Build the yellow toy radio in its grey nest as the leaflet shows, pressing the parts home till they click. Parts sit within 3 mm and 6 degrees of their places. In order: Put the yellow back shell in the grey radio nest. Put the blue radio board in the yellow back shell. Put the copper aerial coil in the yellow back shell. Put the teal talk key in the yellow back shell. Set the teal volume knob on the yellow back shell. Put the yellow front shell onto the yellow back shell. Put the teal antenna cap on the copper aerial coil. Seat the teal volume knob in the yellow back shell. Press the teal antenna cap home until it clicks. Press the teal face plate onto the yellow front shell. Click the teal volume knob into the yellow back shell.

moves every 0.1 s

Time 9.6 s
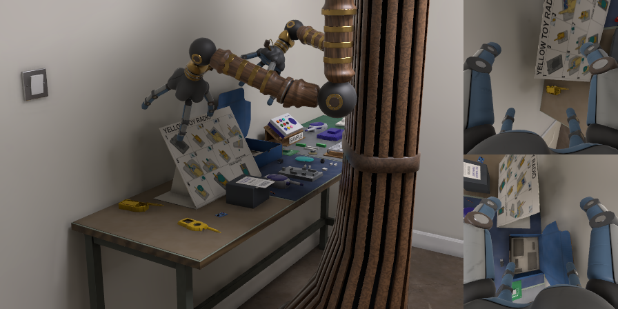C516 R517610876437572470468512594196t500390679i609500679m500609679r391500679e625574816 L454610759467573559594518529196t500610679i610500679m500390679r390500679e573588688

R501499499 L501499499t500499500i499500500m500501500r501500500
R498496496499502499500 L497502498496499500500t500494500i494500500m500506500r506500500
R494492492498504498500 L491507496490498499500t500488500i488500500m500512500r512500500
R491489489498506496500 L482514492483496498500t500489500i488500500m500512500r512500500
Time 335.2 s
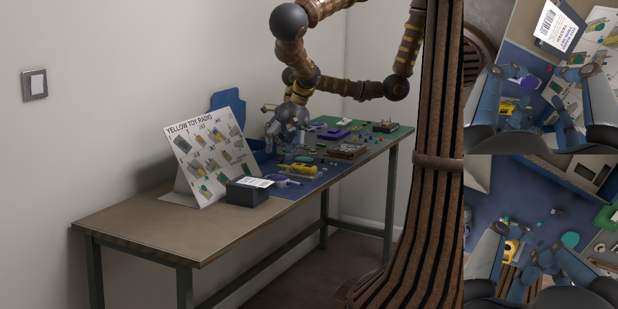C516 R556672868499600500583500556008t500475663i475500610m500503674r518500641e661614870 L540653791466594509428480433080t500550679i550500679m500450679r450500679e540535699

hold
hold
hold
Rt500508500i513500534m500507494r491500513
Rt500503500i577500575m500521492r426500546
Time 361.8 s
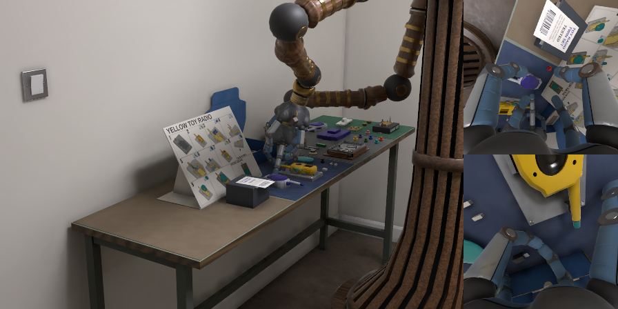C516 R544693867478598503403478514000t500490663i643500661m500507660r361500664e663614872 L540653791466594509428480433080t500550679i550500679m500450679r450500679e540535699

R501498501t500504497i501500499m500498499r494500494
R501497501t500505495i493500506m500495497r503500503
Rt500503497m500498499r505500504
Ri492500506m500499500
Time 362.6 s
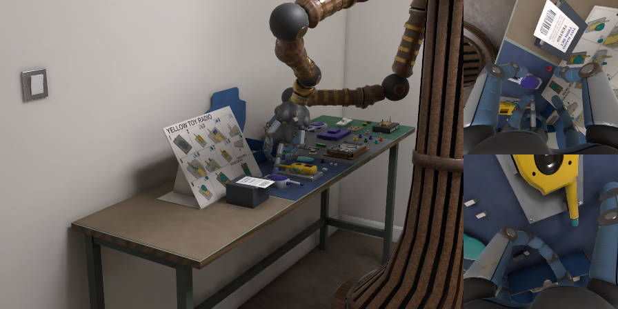C516 R544691867483599503402483514000t500489663i638500664m500509661r361500664e660614873 L540653791466594509428480433080t500550679i550500679m500450679r450500679e540535699

R500494500498500490500i508500493r495500496
R500495500499500490500m500507501r497500497
R500495501499500491500r495500496
R501496500499500494500m500500501
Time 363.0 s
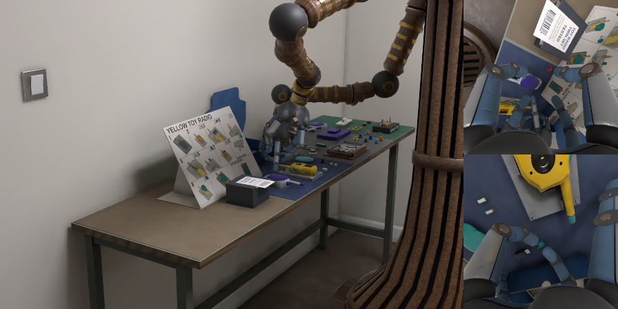C516 R544690867498600500401498515021t500480662i641500662m500520663r357500661e650611874 L540653791466594509428480433080t500550679i550500679m500450679r450500679e540535699

Ri503500497
Ri503500498
hold
R501499501i505500496
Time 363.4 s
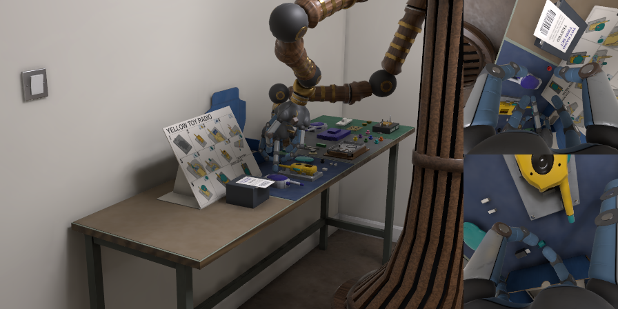C516 R544689867500600500401500515020t500480662i642500661m500520663r354500658e649610874 L540653791466594509428480433080t500550679i550500679m500450679r450500679e540535699

R500500502500502503500i504500496
R499502503501503506500
R499504503502504508500i503500497
R500504502501504508500
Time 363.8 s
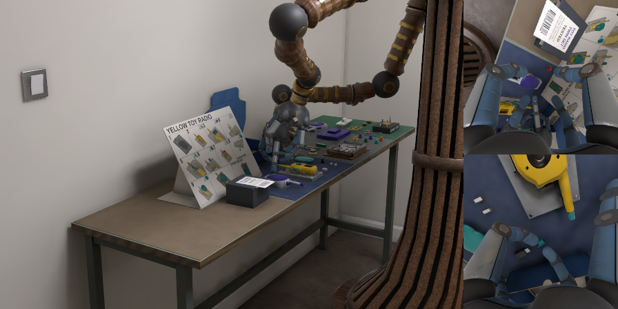C516 R543690868493600502402492519020t500480662i642500661m500520663r354500658e653612874 L540653791466594509428480433080t500550679i550500679m500450679r450500679e540535699

R501504501501502505500
R501504501501501502500
R500504500
R501504500
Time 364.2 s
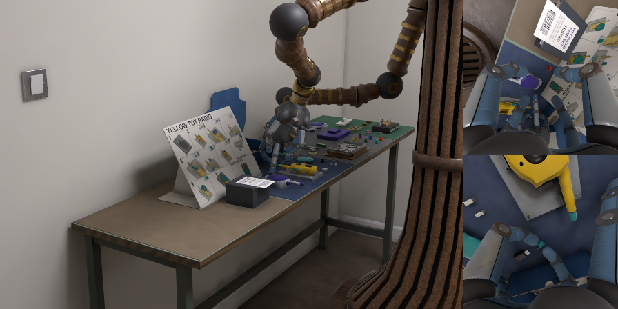C516 R543692868488599503403488521020t500480662i644500660m500520663r354500658e655612873 L540653791466594509428480433080t500550679i550500679m500450679r450500679e540535699

R503503500
R505502500
R506500499
R506499499
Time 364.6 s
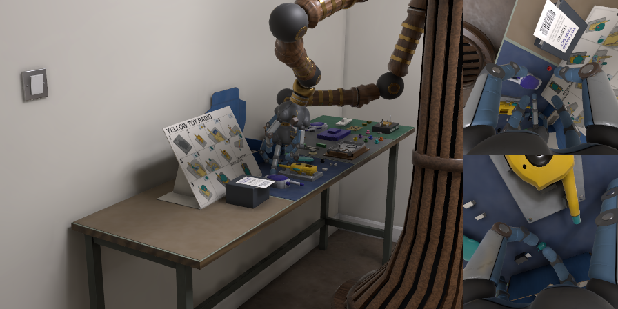C516 R544693868488599503403488521020t500480662i644500660m500520663r354500658e656613873 L540653791466594509428480433080t500550679i550500679m500450679r450500679e540535699

R506499499
R506500499
R506500499
R506499500
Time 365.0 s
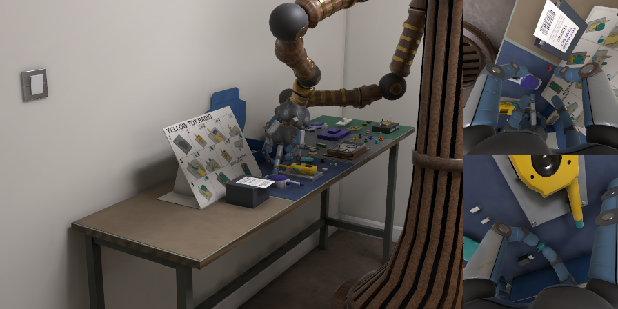C516 R546694868488599503403488521020t500480662i644500660m500520663r354500658e659613873 L540653791466594509428480433080t500550679i550500679m500450679r450500679e540535699

R505499500m500500499
hold
hold
hold
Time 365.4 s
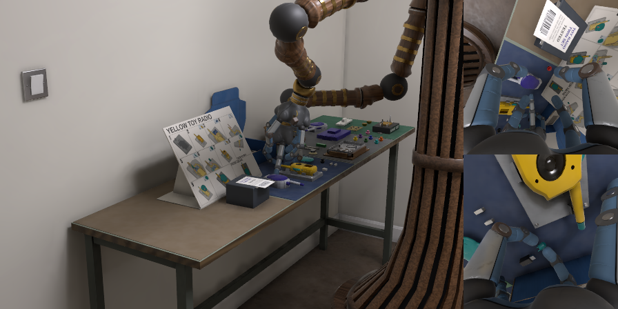C516 R547694868488599503403488521020t500480662i644500660m500519662r354500658e660614873 L540653791466594509428480433080t500550679i550500679m500450679r450500679e540535699

R500499500499500499500
R499498500499500497500
R498498501499500496500
R498499501499500496500
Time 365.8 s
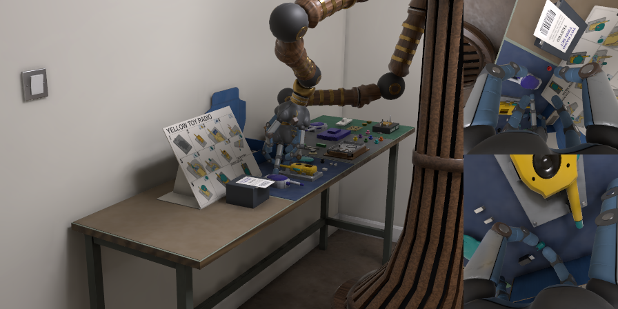C516 R547693867492600502403492521020t500480662i644500660m500519662r354500658e656613873 L540653791466594509428480433080t500550679i550500679m500450679r450500679e540535699

R499499501499500496500
R499498500499499496500
R499498500499499496500
R500498500500500496500
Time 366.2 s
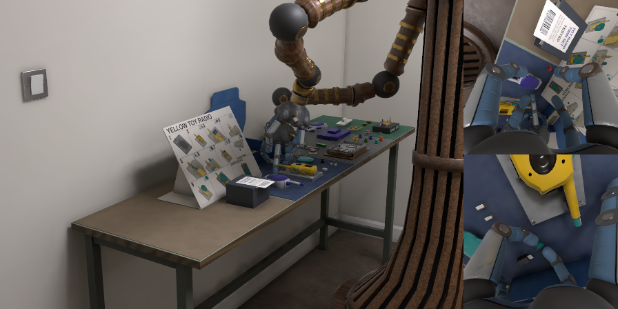C516 R546693867498600500402498520020t500480662i644500660m500519662r354500658e651611874 L540653791466594509428480433080t500550679i550500679m500450679r450500679e540535699

hold
hold
hold
hold
R501500501
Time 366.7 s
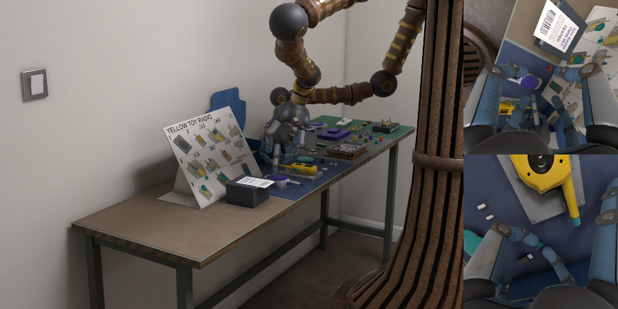C516 R546693867500600501402500520020t500480662i644500660m500519662r354500658e649610874 L540653791466594509428480433080t500550679i550500679m500450679r450500679e540535699

R501501501
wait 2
R501499500
hold
Rt500502500i502500498m500498500
Rt500504500m500496500
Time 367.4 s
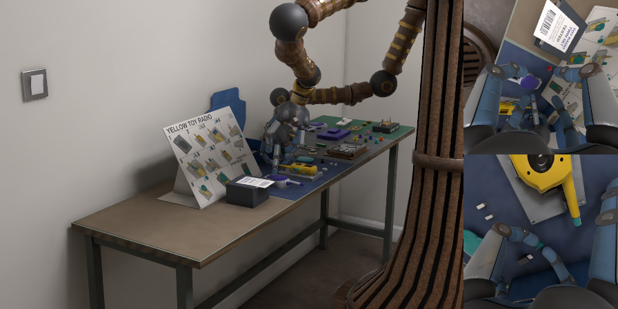C516 R546693868500600501402500520018t500481662i643500660m500519662r354500658e649610874 L540653791466594509428480433080t500550679i550500679m500450679r450500679e540535699

Rt500504500m500496500
Rt500504500m500495500
Rt500504500m500495500
Rt500504500m500495500
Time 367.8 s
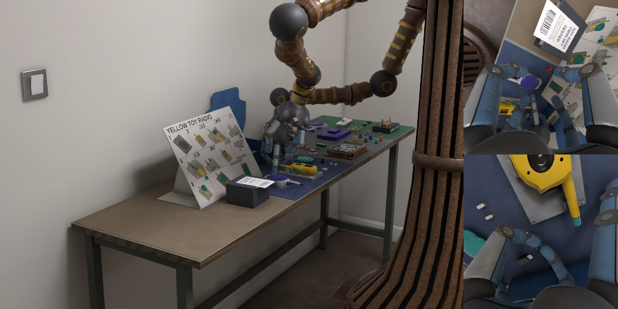C516 R546693868500600501402500520007t500486662i643500661m500513663r354500658e649610874 L540653791466594509428480433080t500550679i550500679m500450679r450500679e540535699

Rt500504500m500495500
Rt500500499m500499500
Rt500504496i502500499m500494494r503500502
Rt500508493i498500502m500488489r506500505
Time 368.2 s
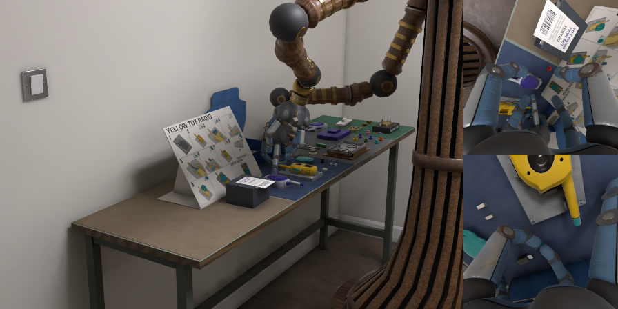C516 R546693868500600501402500520006t500487663i643500660m500512663r356500659e649610874 L540653791466594509428480433080t500550679i550500679m500450679r450500679e540535699

Rt500510492i493500505m500485487r508500506
Ri492500506r508500506
Ri492500506r508500506
Ri492500505r508500505
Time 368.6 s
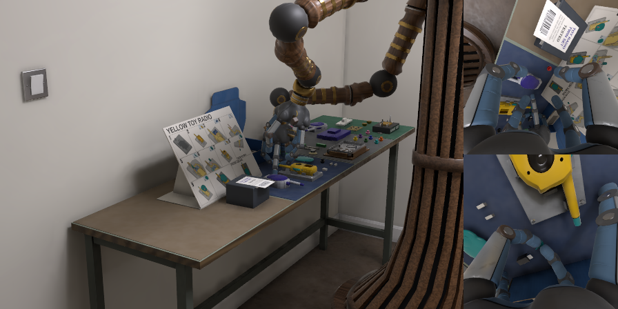C516 R546693868500600501402500520006t500487663i634500667m500512663r366500667e649610874 L540653791466594509428480433080t500550679i550500679m500450679r450500679e540535699

Ri492500505r508500505
Ri492500505r508500505
R501499500i492500505r508500505
Ri492500505m500485488r509500505
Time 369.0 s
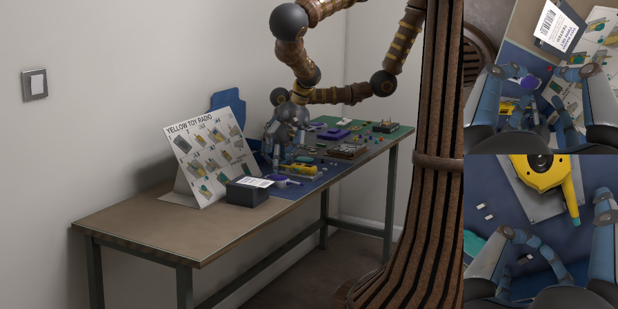C516 R546693867500600500402500520006t500487663i627500671m500512663r374500672e649610874 L540653791466594509428480433080t500550679i550500679m500450679r450500679e540535699

R501499500i492500504r509500504
R502499500500500500500r509500504
R502499500
R502499501i493500503r505500503
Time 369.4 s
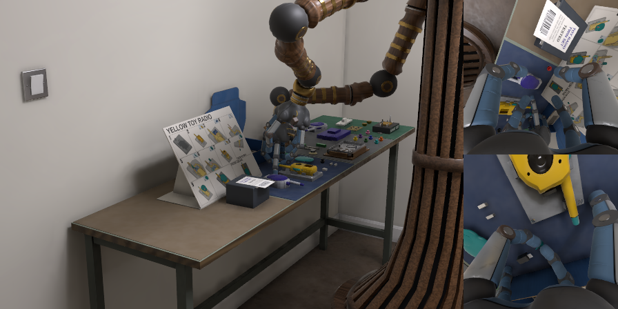C516 R546692867500600500402500520006t500487663i622500674m500512663r380500675e649610874 L540653791466594509428480433080t500550679i550500679m500450679r450500679e540535699

R501498501
R501498500t500511492i494500503
R501497500
R501495500
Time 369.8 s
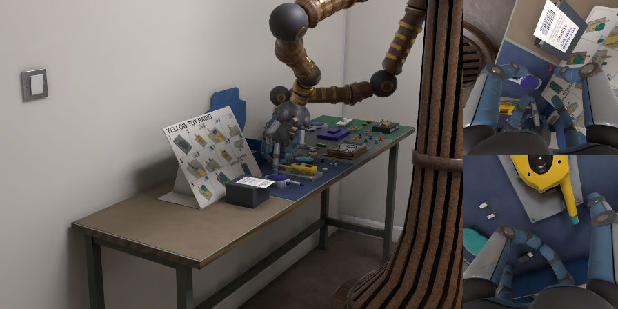C516 R546691868500600500402500520006t500487663i617500676m500512663r383500677e649610874 L540653791466594509428480433080t500550679i550500679m500450679r450500679e540535699

R501494500
R501495500
R502495500
R502495501
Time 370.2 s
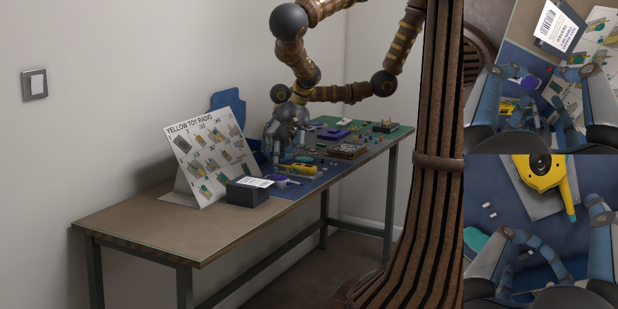C516 R546689867500600500402500520006t500487663i616500677m500512663r384500677e650611874 L540653791466594509428480433080t500550679i550500679m500450679r450500679e540535699

hold
hold
R501499500
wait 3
Rr497500497
Rr495500497
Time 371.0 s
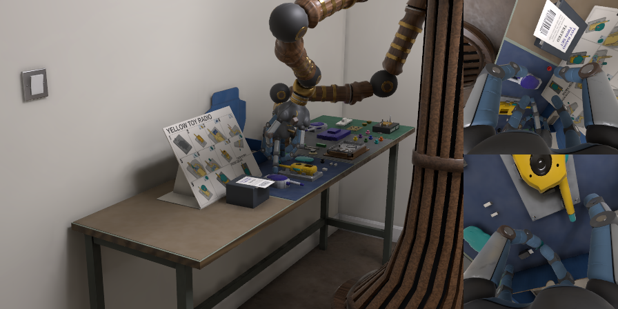C516 R546689868500600500402500520006t500487663i616500677m500512663r384500676e650611874 L540653791466594509428480433080t500550679i550500679m500450679r450500679e540535699

Rr494500496
Rr492500495
Rr492500496
Rr491500495
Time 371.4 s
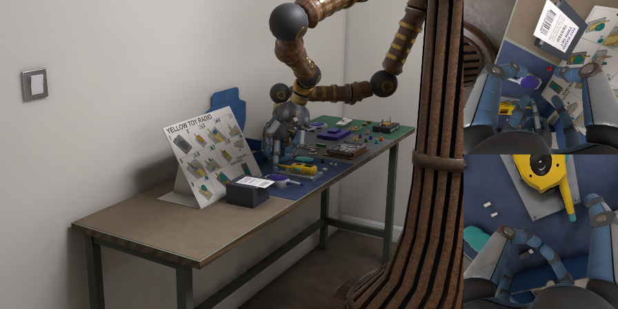C516 R546689868500600500402500520006t500487663i616500677m500512663r375500671e650611874 L540653791466594509428480433080t500550679i550500679m500450679r450500679e540535699

Rr493500495
hold
hold
R501493500
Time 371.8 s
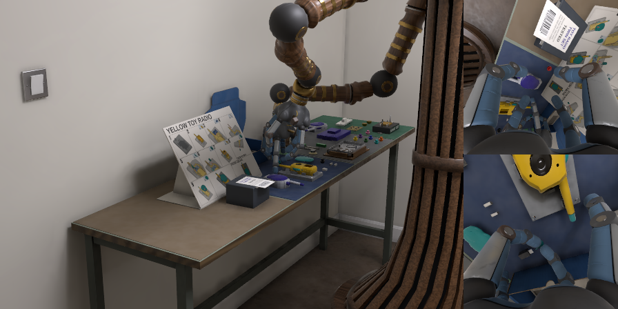C516 R546689868500600500402500520006t500487663i616500677m500512663r368500667e650611874 L540653791466594509428480433080t500550679i550500679m500450679r450500679e540535699

R501486500
R502482500500501500500
R503483500500503500500
R505486499500509500500
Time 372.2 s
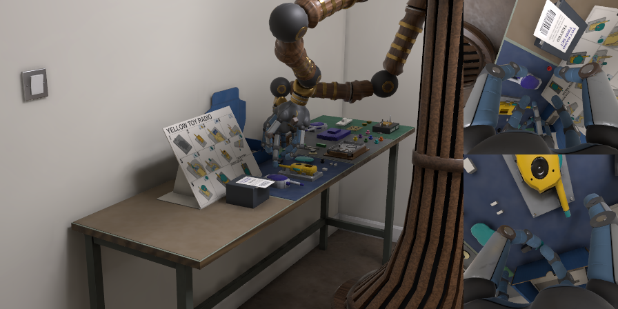C516 R546682867500600500403500522006t500487663i616500677m500512663r368500666e651611874 L540653791466594509428480433080t500550679i550500679m500450679r450500679e540535699

R508489497500515500500
R509493496500520500500
R510495496500521500500
R510496496500521500500
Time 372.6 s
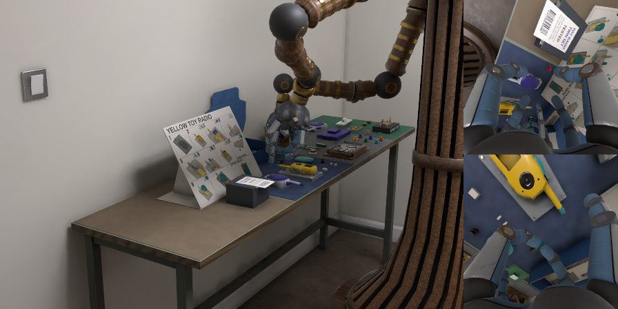C516 R549679866500600500412500548006t500487663i616500677m500512663r368500666e654612873 L540653791466594509428480433080t500550679i550500679m500450679r450500679e540535699

R511497496500522500500
R510497496499522500500
R510497496499521500500
R508498496498521500500
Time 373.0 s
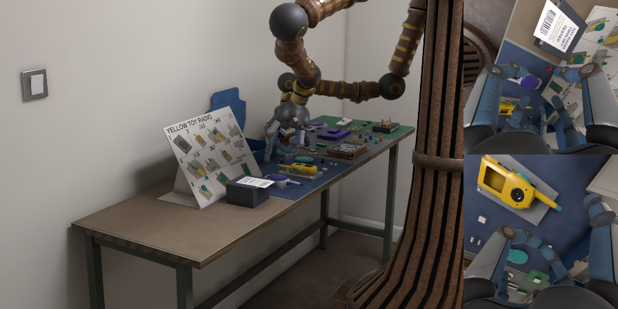C516 R553678864500600500433500574006t500487663i616500677m500512663r368500666e658613872 L540653791466594509428480433080t500550679i550500679m500450679r450500679e540535699

R506498496497521500500
R504499495495521500500
R502500494493521501500
R502500494493520502500
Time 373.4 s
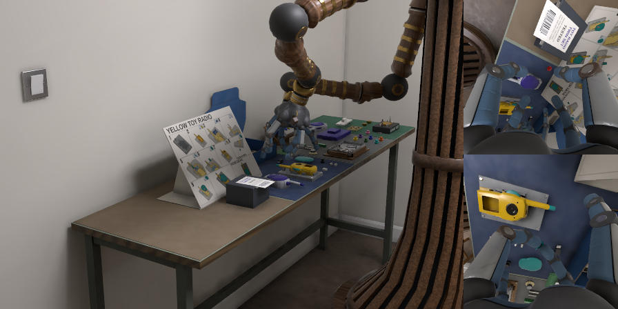C516 R554678861498600493461506592006t500487663i616500677m500512663r368500666e660614871 L540653791466594509428480433080t500550679i550500679m500450679r450500679e540535699

R502500494493520502500
R502501494493520501500
R502500494493520501500
R502501494493520502500
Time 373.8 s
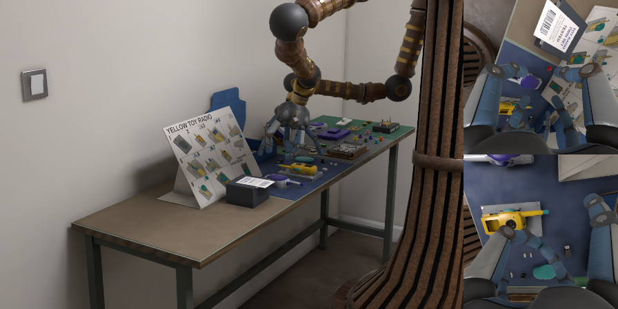C516 R554678858493598484491515598006t500487663i616500677m500512663r368500666e664615871 L540653791466594509428480433080t500550679i550500679m500450679r450500679e540535699

R502501494492520501500
R501502494491518501500
R501503494490515501500
R501504494490513500500
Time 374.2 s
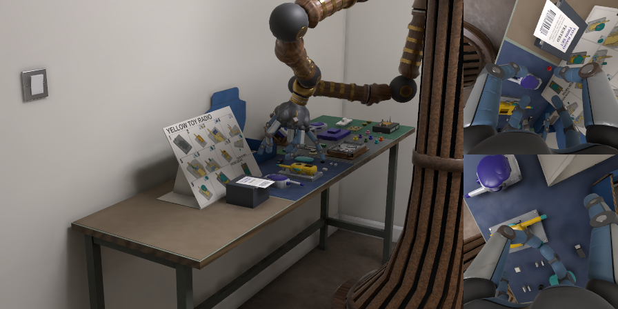C516 R554679855486596474518528594006t500487663i616500677m500512663r368500666e669616871 L540653791466594509428480433080t500550679i550500679m500450679r450500679e540535699

R500504495489511500500
R500504495489510500500
R501505494489510500500
R501505494489510501500
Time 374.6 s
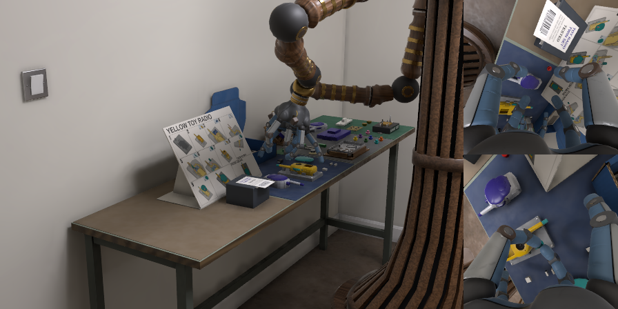C516 R554681852481591462533542584006t500487663i616500677m500512663r368500666e671616872 L540653791466594509428480433080t500550679i550500679m500450679r450500679e540535699

R501505494489510501500
R501504495489510500500
R501504495491508500500
R501502497495505500500
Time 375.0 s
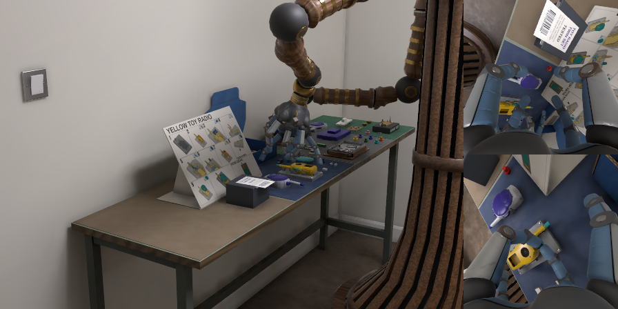C516 R553683849475584452544554571006t500487663i616500677m500512663r368500666e675616872 L540653791466594509428480433080t500550679i550500679m500450679r450500679e540535699

hold
hold
hold
R500501500500499501500
R499503500
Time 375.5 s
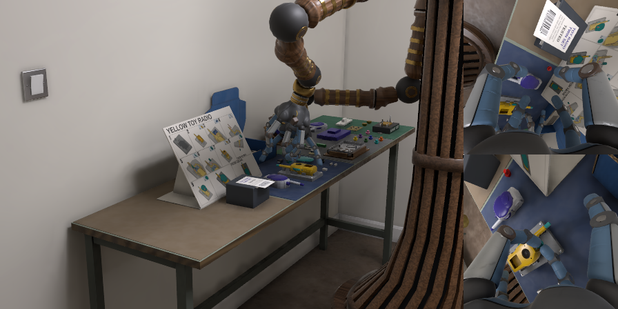C516 R553684849474583451545556570006t500487663i616500677m500512663r368500666e675617872 L540653791466594509428480433080t500550679i550500679m500450679r450500679e540535699

R498504500501499501500
R499504500
R500504500
R501503500
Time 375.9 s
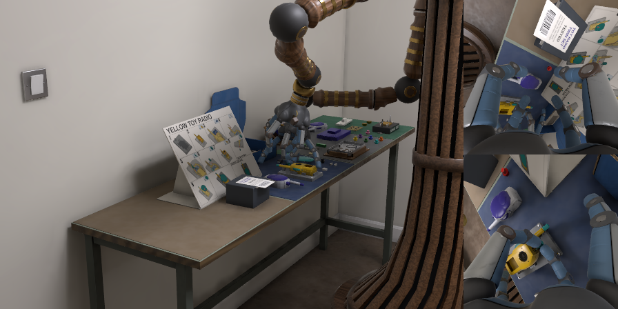C516 R552686849474583451544555571006t500487663i616500677m500512663r368500666e674616872 L540653791466594509428480433080t500550679i550500679m500450679r450500679e540535699

R502502500
R502503500
hold
hold
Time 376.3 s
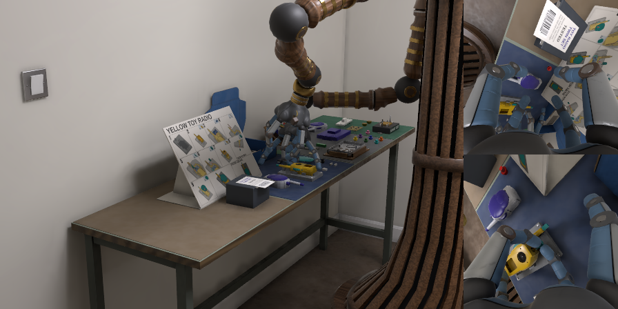C516 R552687848474583451544555571006t500487663i616500677m500512663r367500666e674616872 L540653791466594509428480433080t500550679i550500679m500450679r450500679e540535699

hold
R502499500
R503498499501500501500
R504499499501500502500
R504499499501500502500
